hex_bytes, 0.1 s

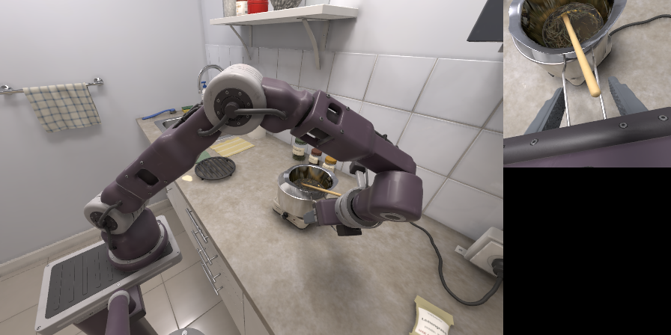R 182 388 342, -4 81 59, 100 0 8, 66. Camera 495, 0 56 83, 100 0 0

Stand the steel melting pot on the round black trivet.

800800800800800800C3A
